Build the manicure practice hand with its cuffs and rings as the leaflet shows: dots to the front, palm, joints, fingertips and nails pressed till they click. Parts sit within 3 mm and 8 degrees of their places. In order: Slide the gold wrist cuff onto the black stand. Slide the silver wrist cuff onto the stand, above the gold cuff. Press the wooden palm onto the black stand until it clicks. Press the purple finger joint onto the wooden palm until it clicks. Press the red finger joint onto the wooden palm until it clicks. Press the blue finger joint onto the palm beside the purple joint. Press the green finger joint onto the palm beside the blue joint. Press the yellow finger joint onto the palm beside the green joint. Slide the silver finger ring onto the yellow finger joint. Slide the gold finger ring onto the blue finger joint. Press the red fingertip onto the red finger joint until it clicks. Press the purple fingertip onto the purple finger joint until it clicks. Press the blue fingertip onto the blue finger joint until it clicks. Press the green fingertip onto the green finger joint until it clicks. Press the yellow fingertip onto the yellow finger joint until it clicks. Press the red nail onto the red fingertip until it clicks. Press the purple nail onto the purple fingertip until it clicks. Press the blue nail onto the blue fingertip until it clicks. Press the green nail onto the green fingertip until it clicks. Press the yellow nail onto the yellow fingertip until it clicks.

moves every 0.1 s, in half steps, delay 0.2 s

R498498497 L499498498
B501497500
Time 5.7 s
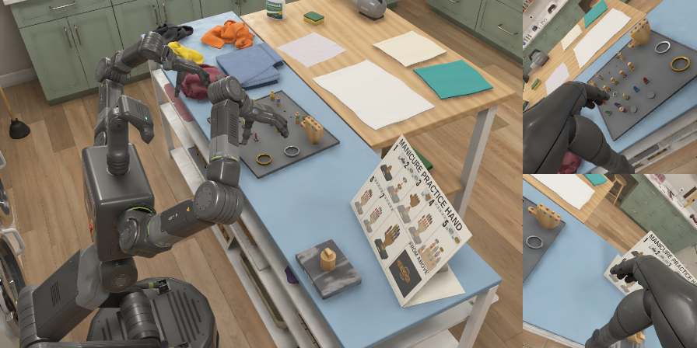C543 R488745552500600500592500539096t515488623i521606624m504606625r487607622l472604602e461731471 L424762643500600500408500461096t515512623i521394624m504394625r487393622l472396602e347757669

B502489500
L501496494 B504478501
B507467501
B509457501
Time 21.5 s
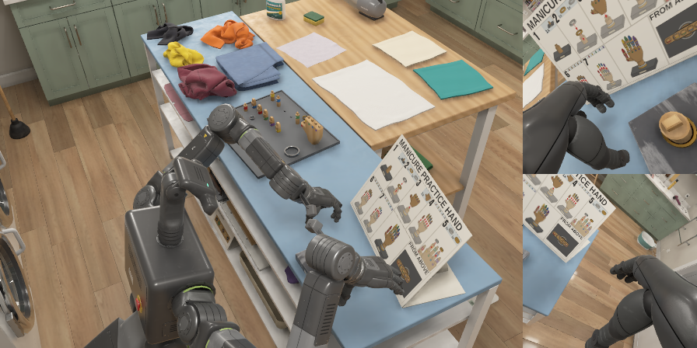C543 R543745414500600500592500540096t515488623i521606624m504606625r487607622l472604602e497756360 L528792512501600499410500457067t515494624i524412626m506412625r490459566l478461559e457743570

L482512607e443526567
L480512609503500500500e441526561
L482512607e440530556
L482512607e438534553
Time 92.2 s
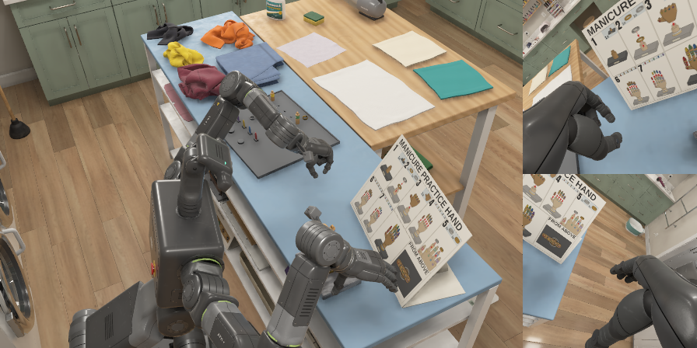C543 R541745419500600500597500524096t515488623i521606624m504606625r487607622l472604602e486756374 L529770542505600502412505453007t515469624i516437625m507457573r490460566l478460559e467734599

L490518609500498500500e445544570
L492520610
L490518609
L490518609
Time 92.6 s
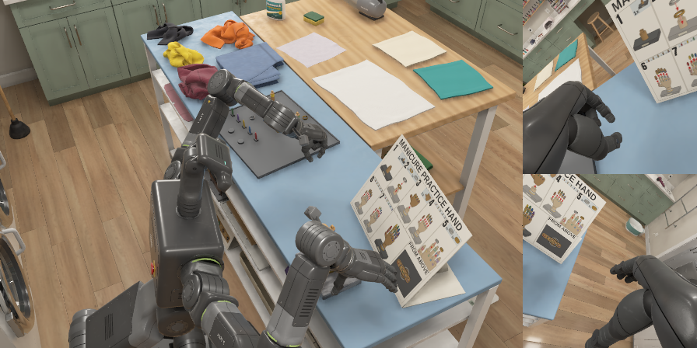C543 R541745418500600500597500524096t515488623i521606624m504606625r487607622l472604602e486756374 L527775565505600502412505452007t515469624i516437625m507457574r490460566l478461559e455743614

L489518610e437546546
L489520610502498499500
L489518607
L489520607
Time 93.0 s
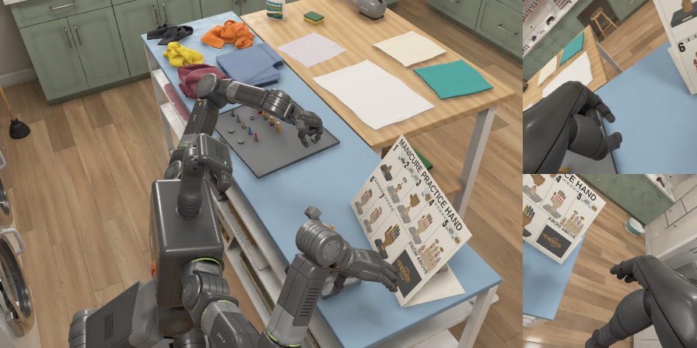C543 R541745419500600500597500524096t515488623i521606624m504606625r487607622l472604602e486756374 L525779588505600502413506452007t515469624i516437625m507457574r490460566l478461559e442753624

L491516606
L489518607
L489518610502498499500
L490518609e459526509
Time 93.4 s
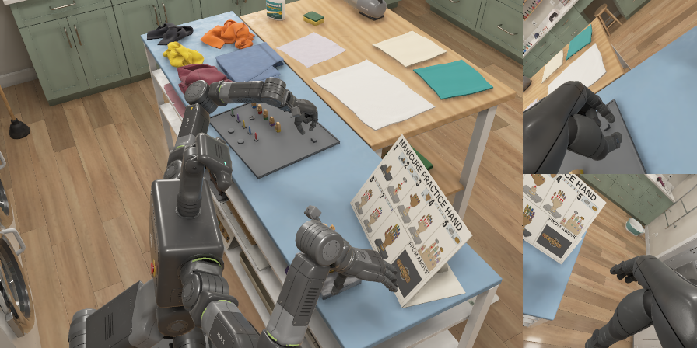C543 R541745419500600500597500524096t515488623i521606624m504606625r487607622l472604602e486756374 L523783611505600502413505452007t515469624i516437625m507457574r490460566l478461559e432764629

L491518606
L489516607
L491518606502498499500
L491520606
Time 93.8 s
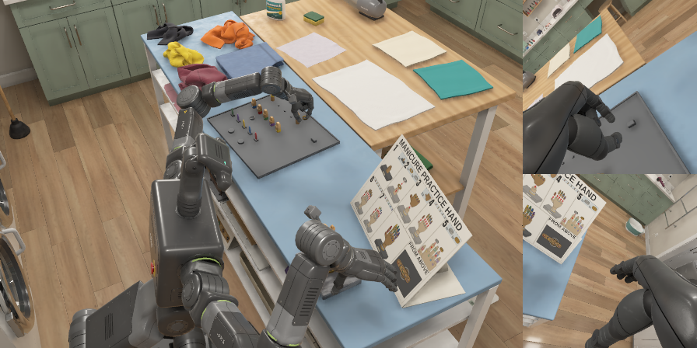C543 R541745419500600500597500524096t515488623i521606624m504606625r487607622l472604602e486756374 L522787631505600503413506451007t515469624i516437625m507457574r490460566l478461559e426768631

L489524604
L490530601
L491540596502498499500
L490548576
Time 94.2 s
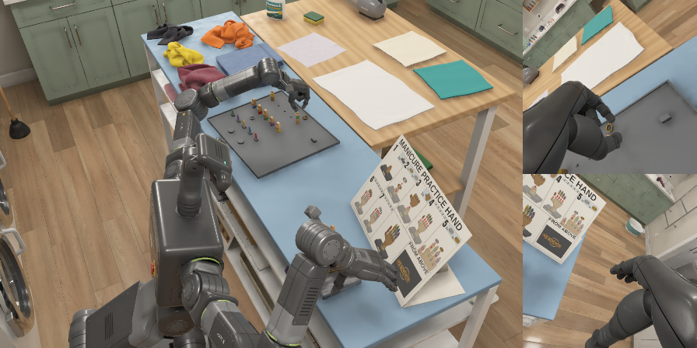C543 R541745419500600500597500524096t515488623i521606624m504606625r487607622l472604602e486756374 L520793656505600503413506450007t515469624i516437625m507457574r490460566l478461559e423773631

L493552546
L496540524
L498516507
L499500498
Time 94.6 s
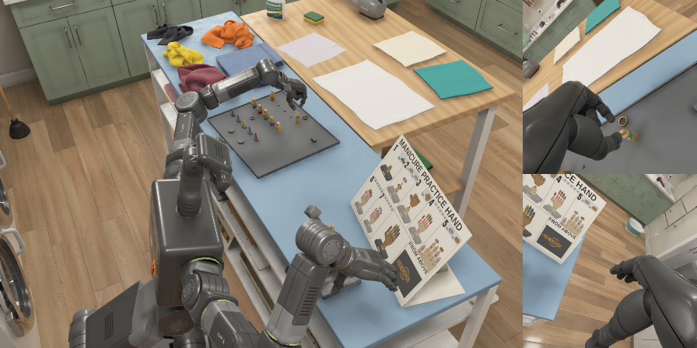C543 R541745419500600500597500524096t515488623i521606624m504606625r487607622l472604602e486756374 L518804668505600503414506450007t515469624i516437625m507457574r490460566l478461559e422775632

hold
hold
hold
L500514497
L499528496t500499500i500502500
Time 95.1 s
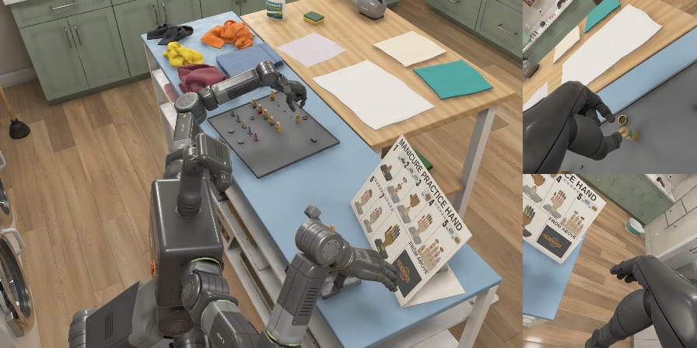C543 R541745419500600500597500524096t515488623i521606624m504606625r487607622l472604602e486756374 L518804668506600504414507450007t515469624i516437625m507457574r490460566l478461559e422776632

L498526497t500497500i500504500
L497510500
Lt500497500i500504500
Lt500497500i500504500
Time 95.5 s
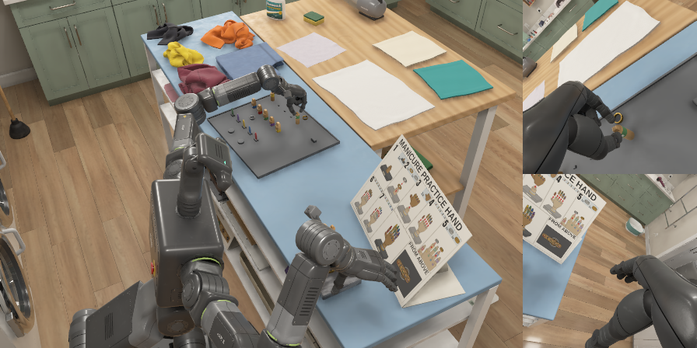C543 R541745419500600500597500524096t515488623i521606624m504606625r487607622l472604602e486756374 L519809668506600504414507450004t515467624i516440625m507457574r490460566l478461559e421777632

Li501504500
L499498498t500497500i501505500
Li501505500
L499494498t500497500i500503500e498494501
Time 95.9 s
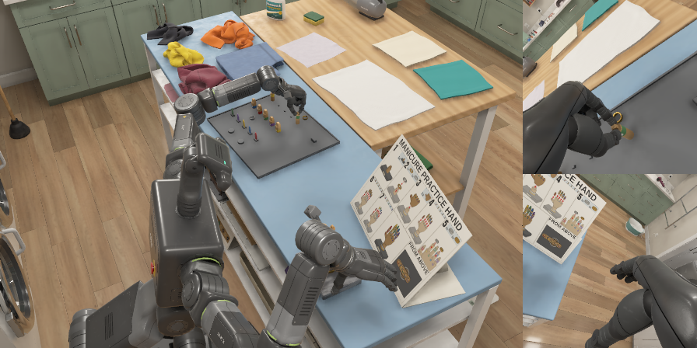C543 R541745419500600500597500524096t515488623i521606624m504606625r487607622l472604602e486756374 L518809668506600504414507450000t515465624i516444626m507457574r490460566l478461559e421777632

L498478497t500498500i500503499e500490500
L499458488t501494498i501507497m500500499r500500498l501500499e503490500
L500442464t501490496i502511495m500500497r500500497l501500497e503490498
L504434436t501489496i502511496r500500497e503486498
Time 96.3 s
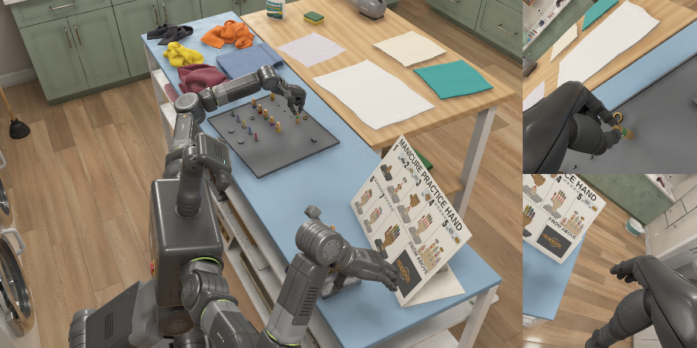C543 R541745419500600500597500524096t515488623i521606624m504606625r487607622l472604602e486756374 L518806667506600504414507450000t515464625i516446626m507457574r490460566l478461559e421775632

L504438411t501489496m500500497r500500497l501500497e499484496
L505452398m500500497r500500497
L505464392498502501500m500500497r500500497l500500498
L506470390m500500497r500500497l500500498
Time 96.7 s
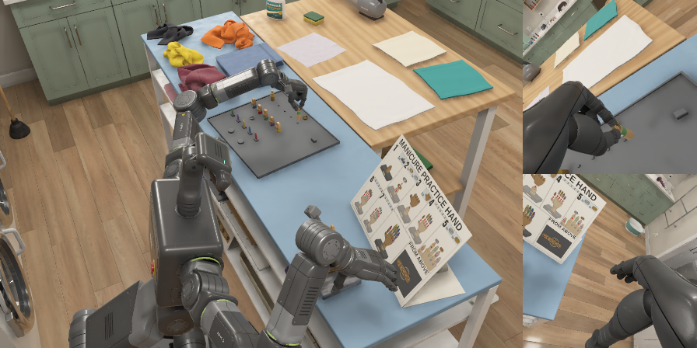C543 R541745419500600500597500524096t515488623i521606624m504606625r487607622l472604602e486756374 L519795656506600504414507450000t515463624i517447625m507457571r490460563l479460556e421773631

L506472387
L506474387t502490497m500500497r500499497l500499498
L506474387e529466492
L506474387m500500497l500499498
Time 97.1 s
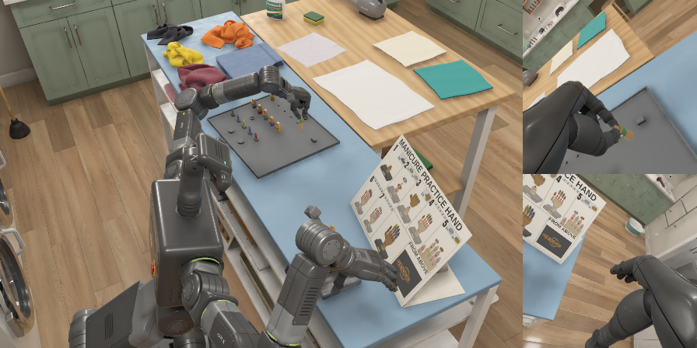C543 R541745419500600500597500524096t515488623i521606624m504606625r487607622l472604602e486756374 L521789633506600504414507450000t515463624i517447625m507456567r490460559l479460554e424770631

L504472388498502501500
L504474388t502489497m500499498r499499499l500499499
L506474390
L506474390e556448472
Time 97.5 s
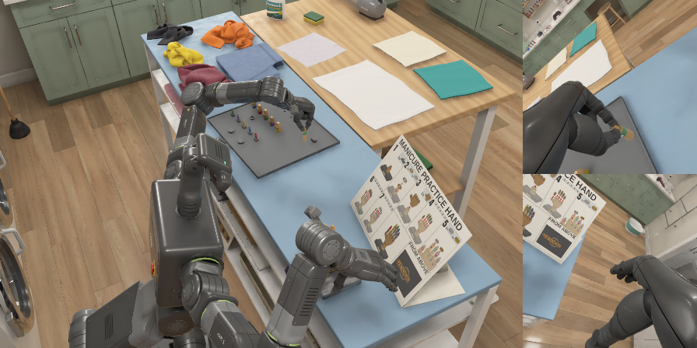C543 R541745419500600500597500524096t515488623i521606624m504606625r487607622l472604602e486756374 L523783606505600503413506451000t515463624i517447625m507456563r490459557l478459551e434761628

L506474390498502501500r500498499e554442466
L503472386
L506474390
L507474391
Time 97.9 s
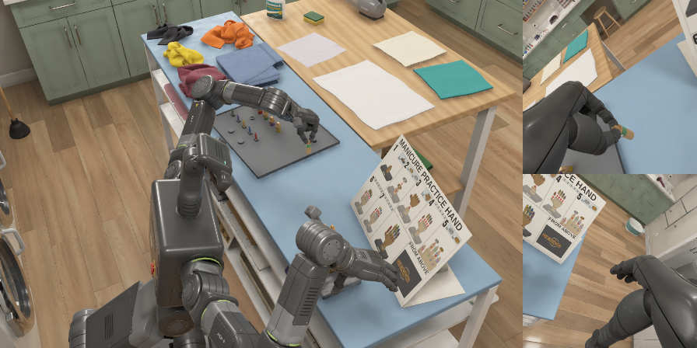C543 R541745419500600500597500524096t515488623i521606624m504606625r487607622l472604602e486756374 L524778582505600503413506451000t515463624i517447626m507455563r490457556l478458551e446750621

L506474390499502498500e558446440
L503474389
L504474391
L505474392498502501500
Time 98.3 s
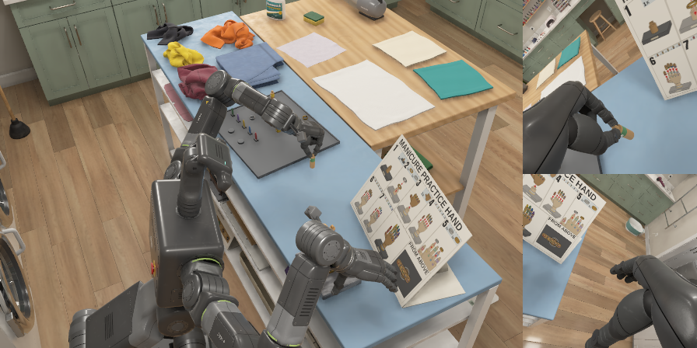C543 R542745419500600500597500524096t515488623i521606624m504606625r487607622l472604602e486756374 L526773559505600503412506452000t515463624i517447626m507455563r490457556l478458551e459739609

L505474392e548458415
L505474392e540458411
L504474391e539464407
L503474392e535470405
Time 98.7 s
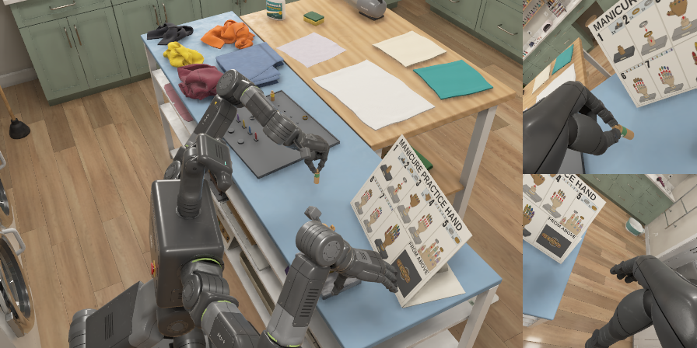C543 R542745418500600500597500524096t515488623i521606624m504606625r487607622l472604602e486756374 L528768535505600502412505453000t515463624i517447626m507455563r490457556l478458551e470730591

L504476394497502500500e531476403
L505476392e526480399
L505482392e522488397
L503492396e517494398
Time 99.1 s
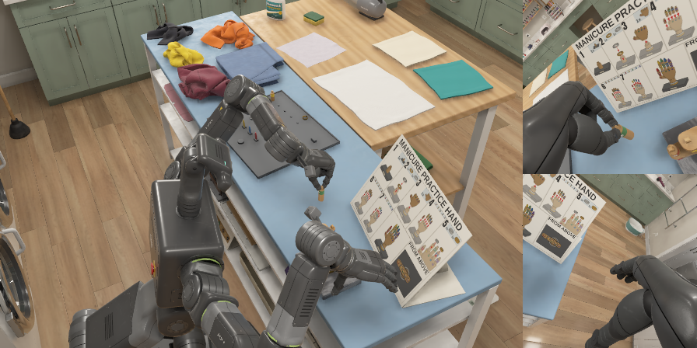C543 R541745418500600500597500524096t515488623i521606624m504606625r487607622l472604602e486756374 L529763512505600502412505453000t515463624i517447626m507455563r490457556l478458551e476724570

L503506419
L500518447
L499516476
hold
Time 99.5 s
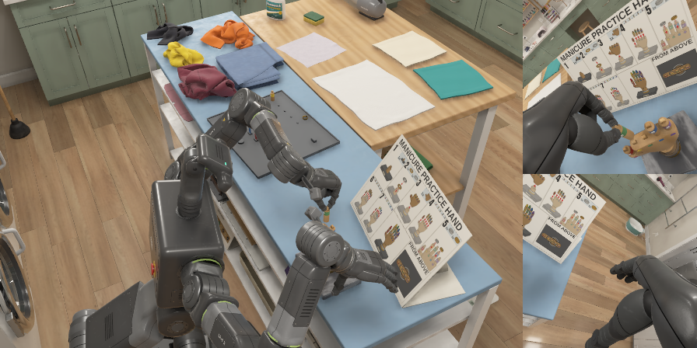C543 R542745418500600500597500524096t515488623i521606624m504606625r487607622l472604602e486756374 L531763492504600502412505453000t515463624i517447626m507455563r490457556l478458551e480724554

hold
hold
hold
hold
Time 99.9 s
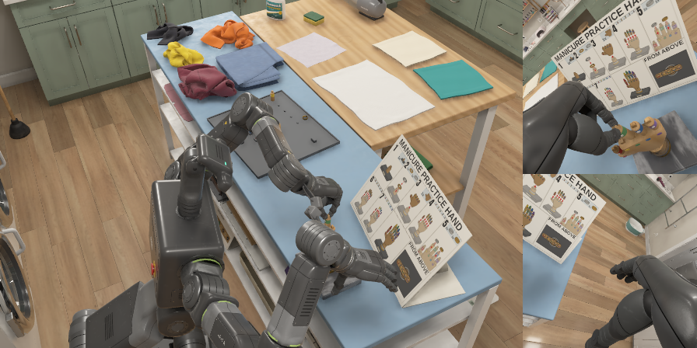C543 R541745418500600500597500524096t515488623i521606624m504606625r487607622l472604602e486756374 L531764490505600501412505453000t515463624i517447626m507455563r490457556l478458551e480724553

L498498504
L496498505
hold
hold
hold
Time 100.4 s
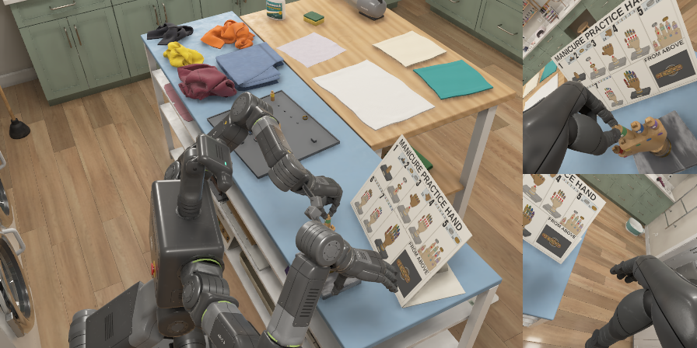C543 R541745418500600500597500524096t515488623i521606624m504606625r487607622l472604602e486756374 L531765490505600501412505453000t515463624i517447626m507455563r490457556l478458551e480724553

L498498504500496500500
L498500504500492500500
L498502504
L497504502
L497504502
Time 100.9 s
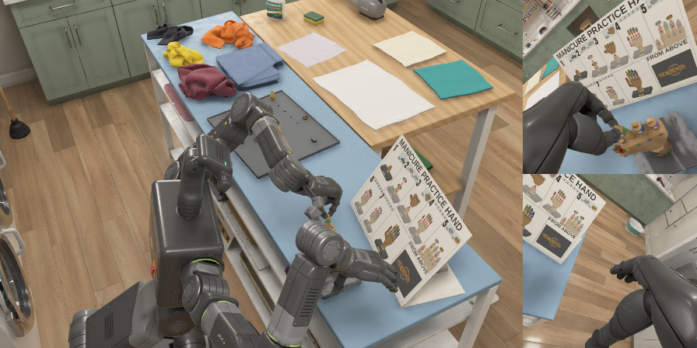C543 R541745418500600500597500524096t515488623i521606624m504606625r487607622l472604602e486756374 L531765491505600501413505450000t515463624i517447626m507455563r490457556l478458551e480724553

L497506502
L498506501
L498508501
L497510502
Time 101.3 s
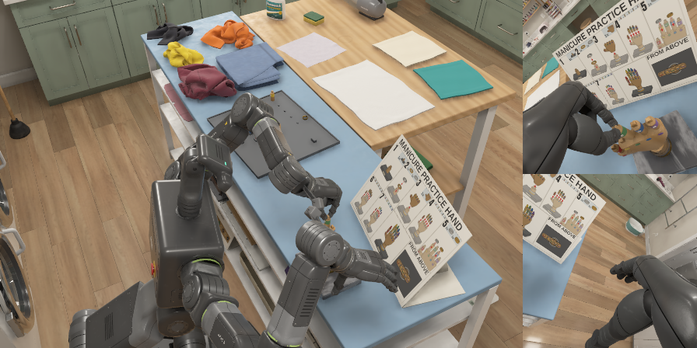C543 R541745418500600500597500524096t515488623i521606624m504606625r487607622l472604602e486756374 L531767491505600501413505450000t515463624i517447626m507455563r490457556l478458551e481725553

L497512502
L497514502
L498516501
L498518501
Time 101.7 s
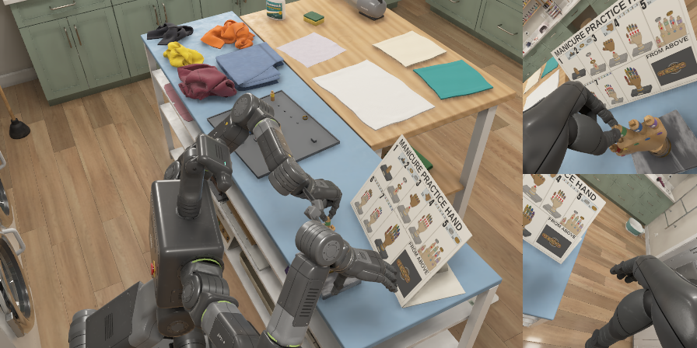C543 R541745418500600500597500524096t515488623i521606624m504606625r487607622l472604602e486756374 L531768491505600501413505450000t515463624i517447626m507455563r490457556l478458551e481725553

L497520502
hold
hold
hold
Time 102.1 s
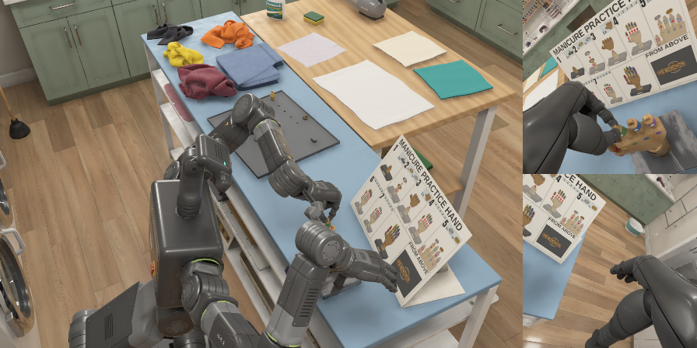C543 R541745418500600500597500524096t515488623i521606624m504606625r487607622l472604602e486756374 L531769491505600501413505450000t515463624i517447626m507455563r490457556l478458551e482726554

L498506501
L498502501t502492497i501508497
L498500501t501497499i501503499
L497498502t500501500i500499500
Lt500501500i500498500
Lt500501500i500498500
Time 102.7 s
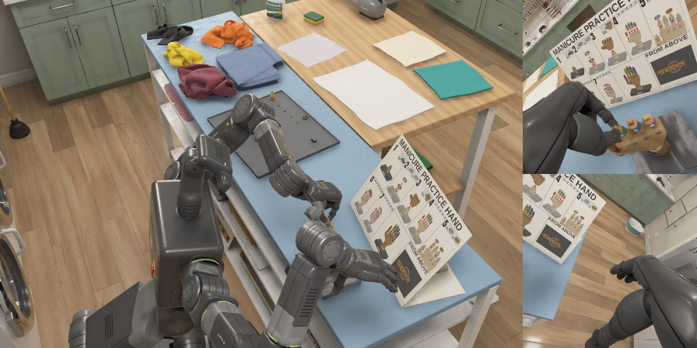C543 R542745418500600500597500524096t515488623i521606624m504606625r487607622l472604602e486756374 L531769491505600501413505450000t515464624i517447626m507455563r490457556l478458551e482726554

Lt500502500i500498500
L497494502t500506500i499493500m500500502r500501501l500501501
L497476502t500507500i498493500r500501502
L494456512t500503500i499496500m500501507r500502506l501502505e484484499
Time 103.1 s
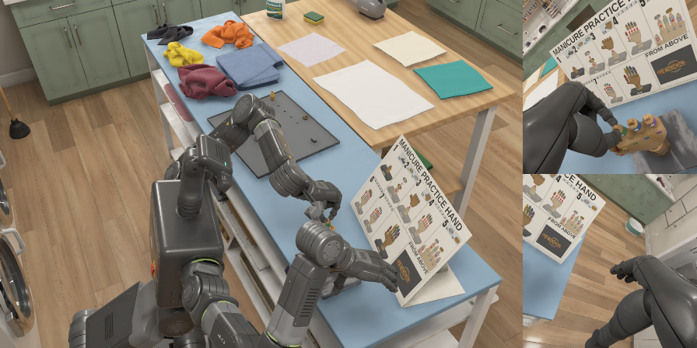C543 R541745418500600500597500524096t515488623i521606624m504606625r487607622l472604602e486756374 L531769491505600501413505450003t515467624i517443625m507455563r490457556l478458551e481726554

L490458546t500501500i499497500m500501504r500501504l501501504e478482534
L484472583t501499500m500502505r500503504l501502503e478488573
L482492607t500499500m500501504r500502503l500501504
L480504611500498500500r500501503
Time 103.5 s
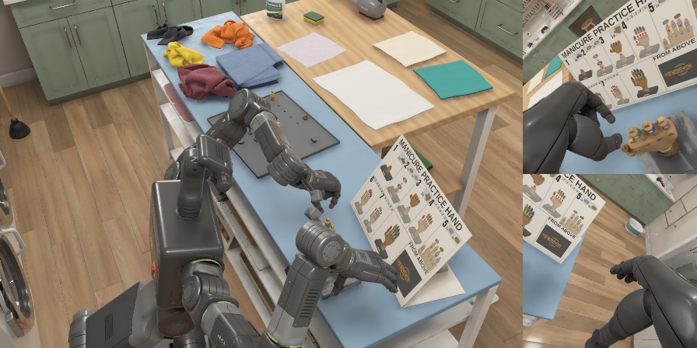C543 R541745418500600501597500524096t515488623i521606624m504606625r487607622l472604602e486756374 L529762500505600502413505450008t515471624i515437625m507457569r490460561l479461556e477723562

L482512610m499500502
L480514609m499499502r500499502e468518596
L479516607l501500501e459522595
L479516610e455528593
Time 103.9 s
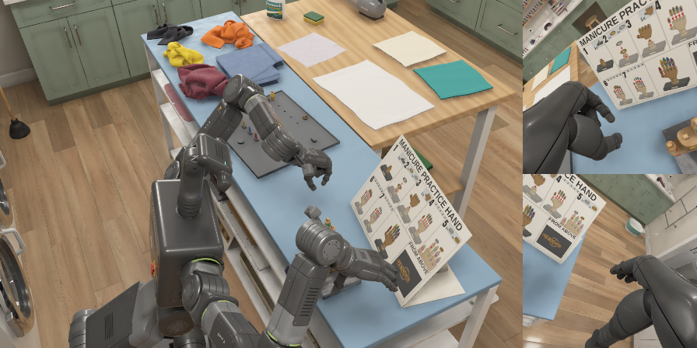C543 R542745418500600500597500524096t515488623i521606624m504606625r487607622l472604602e486756374 L526764523505600501414505450008t515470624i515437626m506457573r490461565l478461559e472726583

L480518611m500499501r500500501
L480516609
L480518609m500500501
L480516609502500499500e439546575
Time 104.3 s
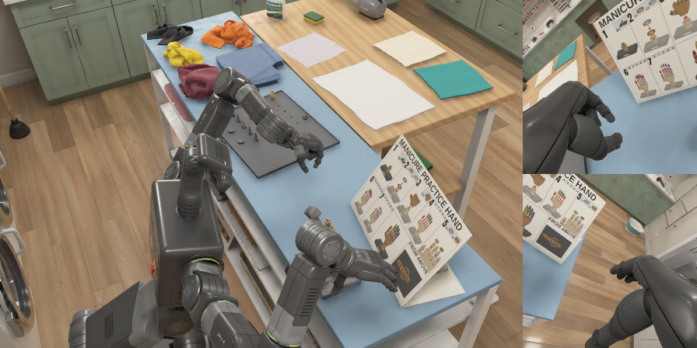C543 R541745419500600500597500524096t515488623i521606624m504606625r487607622l472604602e486756374 L521768546505600501414505450008t515470624i515437626m506456574r490460566l479461560e462734603

L480516609e433548570
L479514607e434552561
L480516609e434556556
L482516610
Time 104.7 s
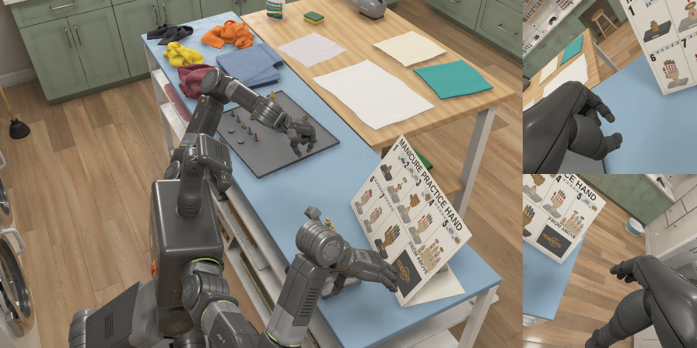C543 R541745418500600500597500524096t515488623i521606624m504606625r487607622l472604602e486756374 L518772569506600502414506450008t515470624i515437626m506457575r490460566l479461560e448744618

L480516609
L480518609
L480516609
L480516609502500499500
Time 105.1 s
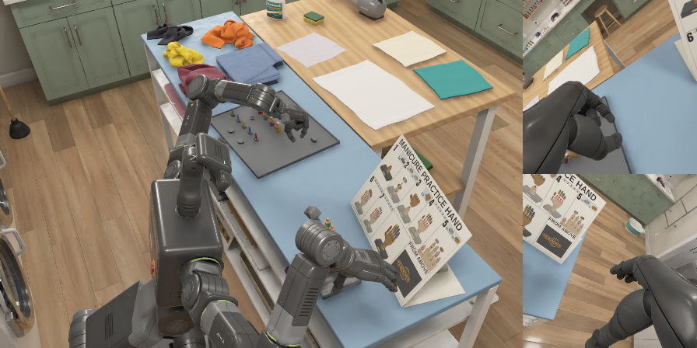C543 R541745419500600500597500524096t515488623i521606624m504606625r487607622l472604602e486756374 L514776592505600502414505450008t515470624i515437626m506457575r490460566l479461560e434757627

L479516607
L479516607
L481516606
L482516607
